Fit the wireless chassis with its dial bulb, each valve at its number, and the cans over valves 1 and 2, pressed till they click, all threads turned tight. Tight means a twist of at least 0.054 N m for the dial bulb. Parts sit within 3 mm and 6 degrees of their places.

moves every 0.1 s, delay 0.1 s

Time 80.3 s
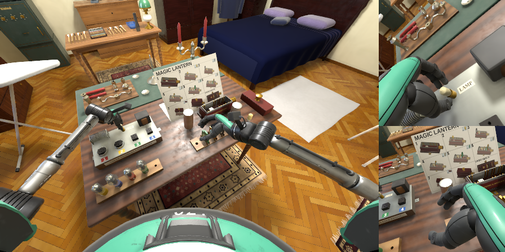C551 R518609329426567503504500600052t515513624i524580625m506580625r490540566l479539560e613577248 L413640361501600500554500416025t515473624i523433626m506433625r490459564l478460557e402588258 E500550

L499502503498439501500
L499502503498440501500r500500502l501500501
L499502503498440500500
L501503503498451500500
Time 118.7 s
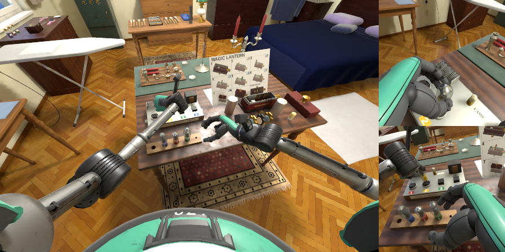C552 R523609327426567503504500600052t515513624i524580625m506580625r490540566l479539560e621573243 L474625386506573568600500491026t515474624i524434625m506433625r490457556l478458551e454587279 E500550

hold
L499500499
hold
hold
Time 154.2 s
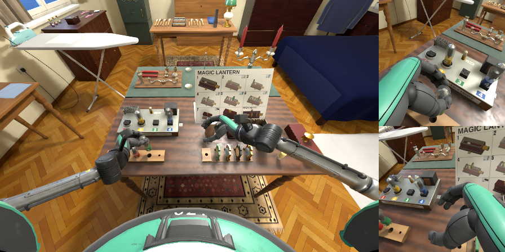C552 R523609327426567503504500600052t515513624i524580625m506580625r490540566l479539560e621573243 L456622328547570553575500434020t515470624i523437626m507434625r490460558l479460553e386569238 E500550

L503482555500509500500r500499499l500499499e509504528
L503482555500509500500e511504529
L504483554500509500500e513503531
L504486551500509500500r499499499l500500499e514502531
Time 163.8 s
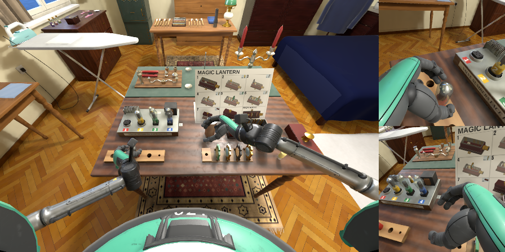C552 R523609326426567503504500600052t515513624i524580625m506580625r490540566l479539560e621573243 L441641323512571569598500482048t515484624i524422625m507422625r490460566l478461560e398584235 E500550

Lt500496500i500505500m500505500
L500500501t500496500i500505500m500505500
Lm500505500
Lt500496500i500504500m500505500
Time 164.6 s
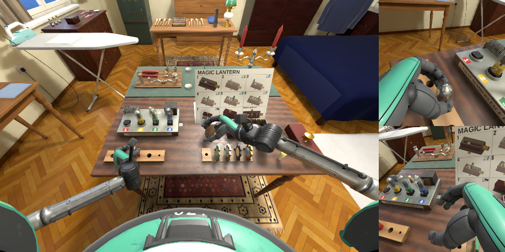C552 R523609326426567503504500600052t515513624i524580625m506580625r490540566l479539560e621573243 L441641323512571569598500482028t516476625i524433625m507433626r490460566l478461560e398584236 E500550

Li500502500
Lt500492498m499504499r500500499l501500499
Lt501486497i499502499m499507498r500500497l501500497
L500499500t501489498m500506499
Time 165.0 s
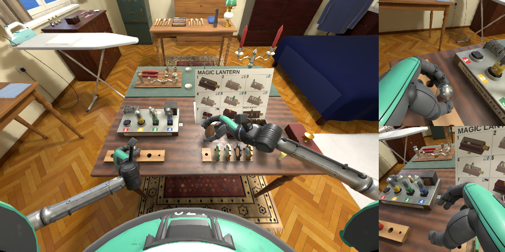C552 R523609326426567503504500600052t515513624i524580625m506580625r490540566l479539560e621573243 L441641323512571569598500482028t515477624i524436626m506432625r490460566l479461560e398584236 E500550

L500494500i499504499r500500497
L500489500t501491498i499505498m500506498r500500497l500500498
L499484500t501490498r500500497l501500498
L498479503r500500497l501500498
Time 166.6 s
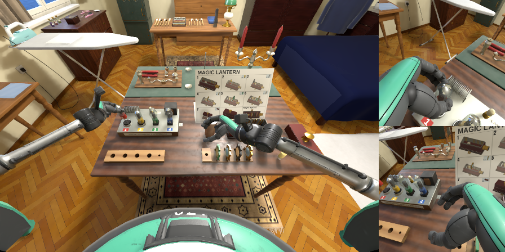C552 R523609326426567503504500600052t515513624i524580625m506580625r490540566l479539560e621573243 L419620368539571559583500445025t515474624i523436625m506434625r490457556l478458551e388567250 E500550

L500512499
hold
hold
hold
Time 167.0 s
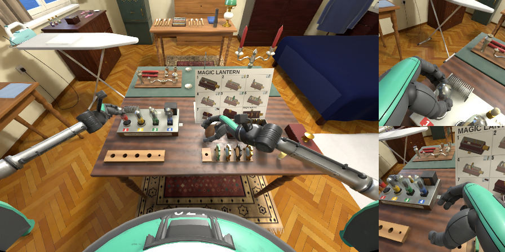C552 R523609327426567503504500600052t515513624i524580625m506580625r490540566l479539560e621573243 L418625369540571558582500443025t515474624i523436625m506434625r490457556l478458551e390569250 E500550

L501504501498500503500
L502506502497501505500
L502505502
L501502501499500501500
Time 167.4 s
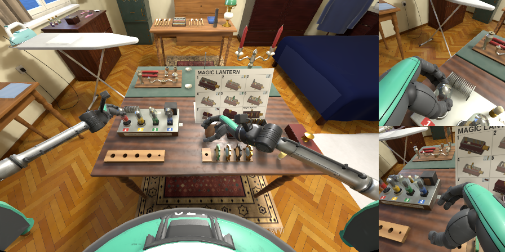C552 R523609326426567503504500600052t515513624i524580625m506580625r490540566l479539560e621573243 L419627369537574556582502443025t515474624i523436625m506434625r490457556l478458551e391570252 E500550

L500500500
hold
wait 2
L500501500
L500503500
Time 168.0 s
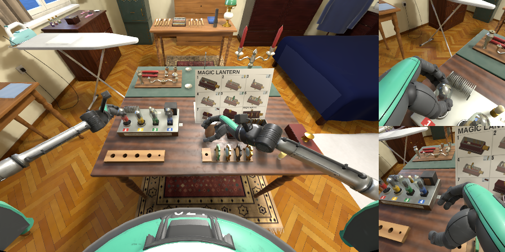C552 R523609326426567503504500600052t515513624i524580625m506580625r490540566l479539560e621573243 L419627369537574556582502443025t515474624i523436625m506434625r490457556l478458551e391570252 E500550

L500504500
L500504499
L500504499t500486497
L500504500
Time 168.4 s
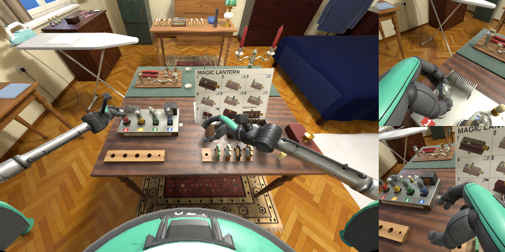C552 R523609326426567503504500600052t515513624i524580625m506580625r490540566l479539560e621573243 L419629369537574556582502443025t515474624i523436625m506434625r490457556l478458551e392571252 E500550

L500505500
L500504500
L500502500
hold
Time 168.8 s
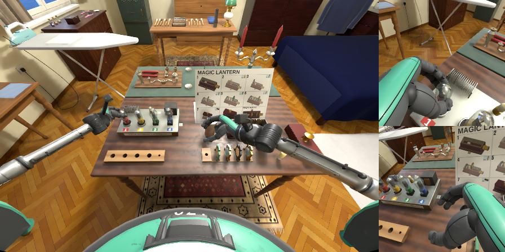C552 R523609327426567503504500600052t515513624i524580625m506580625r490540566l479539560e621573243 L419630369537574556582502443025t515474624i523436625m506434625r490457556l478458551e392572252 E500550

L500501499
hold
Lt500483495i499508497m500510496
L500502500t501472490i499513495m500515494r500500501l500501501
L500503500t502467487i498516494m500517492
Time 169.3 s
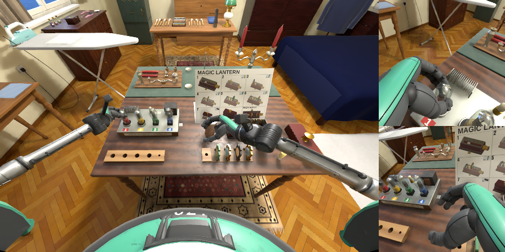C552 R523609327426567503504500600052t515513624i524580625m506580625r490540566l479539560e621573243 L419631369537574556582502443024t515474624i523436625m506434625r490457556l478458551e392572252 E500550

L500505500t502466486i498517494m500518492
L499508500t502467487r500500499l501500500
L499510500
L500512500
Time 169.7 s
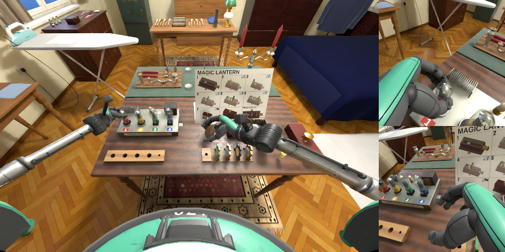C552 R523609327426567503504500600052t515513624i524580625m506580625r490540566l479539560e620573243 L418631370537574556582502443023t517473624i525436625m508434625r490457556l478459552e392573253 E500550

L500514500
L500515499
L500515499t501466486i496516495m497517494
hold
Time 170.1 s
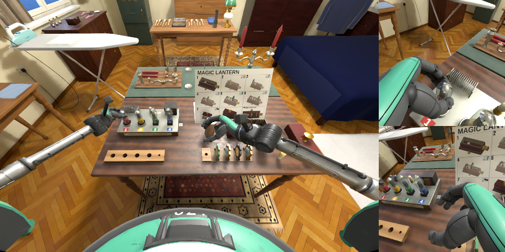C552 R523609327426567503504500600052t515513624i524580625m506580625r490540566l479539560e620573244 L418632370537573557582503443023t518473624i525436625m508434624r490457556l478459551e393574253 E500550

hold
hold
L499510500t500470489i498516495m500516494l500499499
L499506500t499478493i499512496m500512496
L499503500t499483495i499509497m500510497
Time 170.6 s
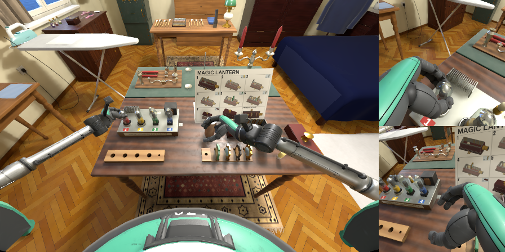C552 R523609327426567503504500600052t515513624i524580625m506580625r490540566l479539560e620573244 L418632370537574557582503442023t518472624i524435625m506434625r490457556l478458551e393574253 E500550

L500501500t498487497i498507498m500508498
L500500500t498489497i498505498m500507498
L500499500t499491498i499504499m500506499
L500497500t499492498i499503499m500505498
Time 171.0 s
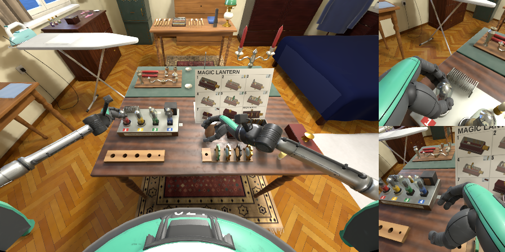C552 R523609326426567503504500600052t515513624i524580625m506580625r490540566l479539560e621573243 L418631369537574556582502443025t517474624i524435625m506433625r490457556l478458550e393573252 E500550

L500496500t499493499m500505499l500501501
Lm500504499r500500501
Lt500494499i500503500r500501502l501501502
Li500502500
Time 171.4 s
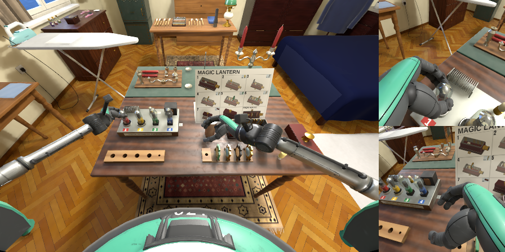C552 R523609326426567503504500600052t515513624i524580625m506580625r490540566l479539560e621573242 L419631369537575555582502443026t516475625i523435625m506433626r490457556l478459551e393573252 E500550

Lt501494499r500501502l501501502
Lt501496499m500503499l500500501
L500497500t500498500i500501500m500501500r500500499l500500499
Lt500501500i500499500m500499500
L500496499t500501500i500498500m500498500
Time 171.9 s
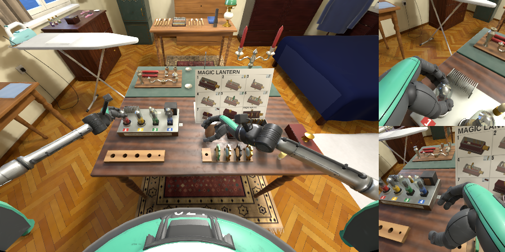C552 R523609326426567503504500600052t515513624i524580625m506580625r490540566l479539560e621573243 L419630369537574556582502443027t516476625i524435626m506433626r490458558l478459552e393573252 E500550

L500495499t500502500i500497500m500498500
L500494499t500502500i500497500m500497500
L500493500t500505500i500493500m500494500r500500502l500500501
L501489499t500510500i500489500m500490500r500502503l501502503e495492501
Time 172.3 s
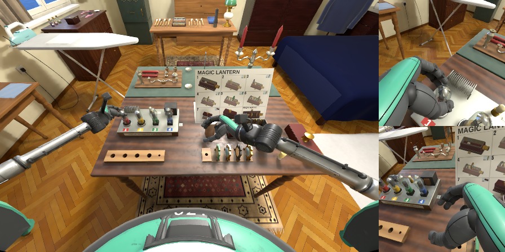C552 R523609327426567503504500600052t515513624i524580625m506580625r490540566l479539560e621573243 L419628369537574556582502443032t516478625i524431626m506430626r490458557l478459552e392572252 E500550

L503484497i500489499m500491499r500501506l500501505
L514480490501499503500t499505499
L526477482503498506500i500497500r500500504l500500502
L539480473505498508500t499500500l500500502
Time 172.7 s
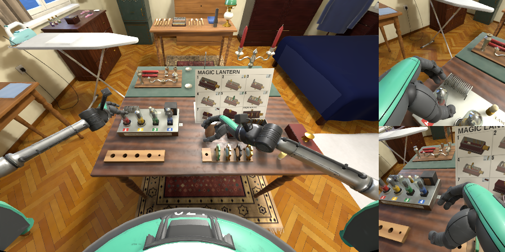C552 R523609326426567503504500600052t515513624i524580625m506580625r490540566l479539560e621573243 L423621366534575557583505444051t516486624i524420625m506420625r490459563l478460557e390569251 E500550

L546484467505498509500r500500502
L550487464505497509500r500500502e510516499
L551487464506497510500l501500502
L550487466506497510500
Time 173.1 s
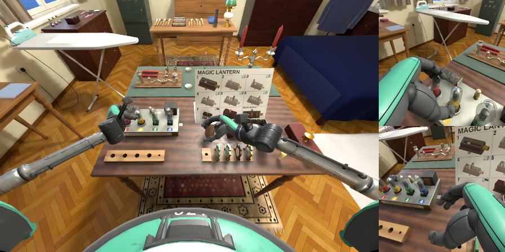C552 R523609327426567503504500600052t515513624i524580625m506580625r490540566l479539560e621573243 L441614352522574564583521448052t515487625i524419626m506420625r490460565l478461558e392573249 E500550

L547488468505497509500
L541490472504498508500
L532492477503498506500e521517507
L518496487502499503500
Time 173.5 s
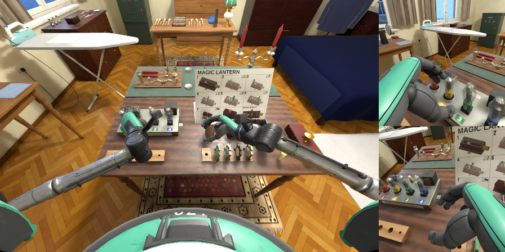C552 R523609327426567503504500600052t515513624i524580625m506580625r490540566l479539560e621573243 L459609340510571570581535453052t515486625i524419626m506420625r491460566l479461560e401584250 E500550

hold
hold
L500500500
B501499499
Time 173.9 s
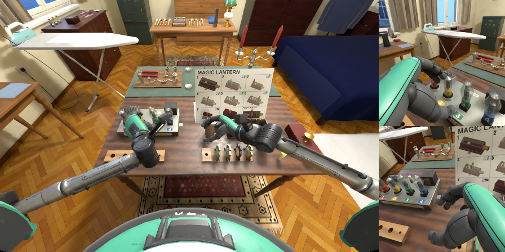C552 R523609326426567503504500600052t515513624i524580625m506580625r490540566l479539560e621573243 L462608338508570571581537454052t515486625i524419626m506420625r491460566l479461560e404586252 E500550

B505495490
B512486473
B519477456
B525470443
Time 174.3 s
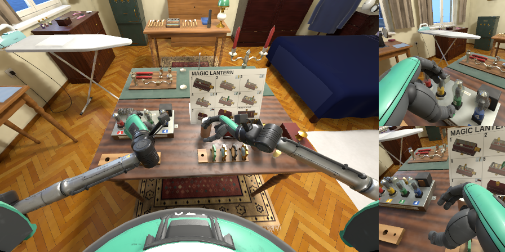C552 R523609327426567503504499600052t515513624i524580625m506580625r490540566l479539560e620573245 L463608338509570571581537454052t515486625i524419626m506420625r491460566l479461560e404586250 E500550

B528466437
B527468440
B521475453
B513485469
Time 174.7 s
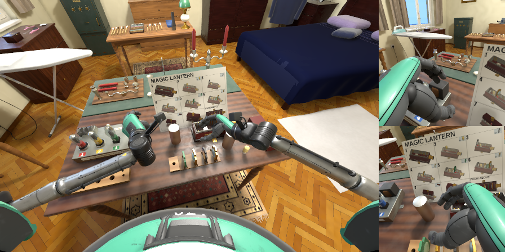C551 R517610329425566503504500600052t515513624i524580625m506580625r490540566l479539560e609576248 L457608340508571570580537454052t515486625i524419626m506420625r491460566l479461560e393585250 E500550

B505494487
hold
hold
hold
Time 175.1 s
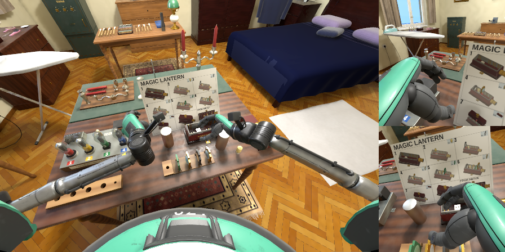C551 R518609329426567503503500600052t515513624i524580625m506580625r490540566l479539560e612577249 L457608340508570571581537454052t515486625i524419626m506420625r491460566l479461560e396585255 E500550

hold
hold
hold
hold
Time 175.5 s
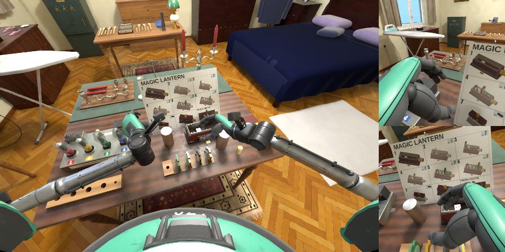C551 R518610329426567503504500600052t515513624i524580625m506580625r490540566l479539560e612577248 L457608340508570570581537454052t515486625i524419626m506420625r491460566l479461560e397585253 E500550

hold
hold
R497501502 L506507504498503495500t500503500i500498500m500497500
L514512508495506489500t500509500i500492500m500492500
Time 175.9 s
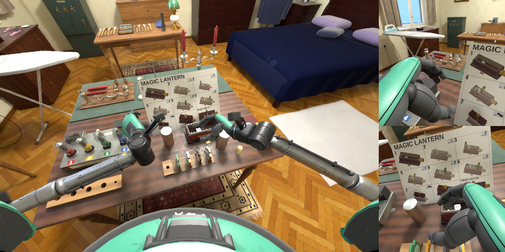C551 R518609329426567503504500600052t515513624i524580625m506580625r490540566l479539560e613577248 L458608340509570570581536453052t515487625i524419626m506420625r491460566l479461560e397585254 E500550

L523518511493508484500t500511500i500490500m500489500
L528522512492510481500m500492500
L527524511492510482500
L521524510494508486500e511507505
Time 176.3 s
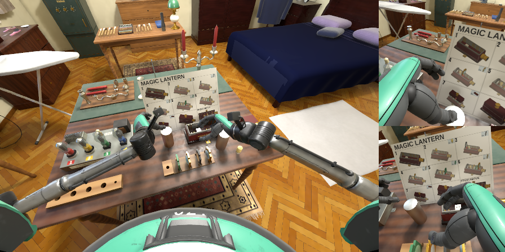C551 R517609329426567503504500600052t515513624i524580625m506580625r490540566l479539560e612577248 L469616344535572560580511441073t515497625i524410626m506409625r491460566l479461560e399587254 E500550

L511522506496505492500
L503520503
L500514501
hold
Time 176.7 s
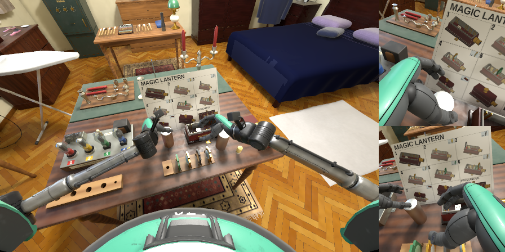C551 R517609329426567503504500600052t515513624i524580625m506580625r490540566l479539560e612577248 L474624345545571554577500436074t515498625i524409626m506409625r491460566l479461560e400588254 E500550

R499502502
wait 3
L498503502500500499500
L498504503
hold
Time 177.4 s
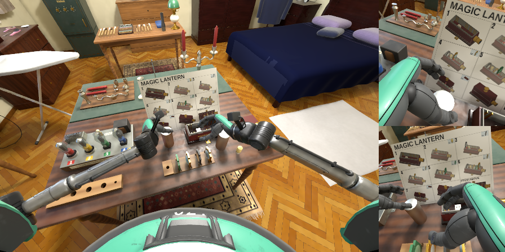C551 R517609329426567503504500600052t515513624i524580625m506580625r490540566l479539560e612577248 L474624345545571554577500436074t515498625i524409626m506409625r491460566l479461560e401588254 E500550

hold
hold
L501514501
L503525500500500501500
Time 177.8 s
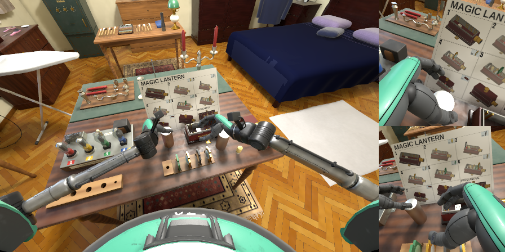C551 R517609329426567503504500600052t515513624i524580625m506580625r490540566l479539560e612577248 L474625346546570555577500436074t515498625i524409626m506409625r491460566l479461560e401588254 E500550

L502527500
L500522501
L499518501e508506501
L498514501
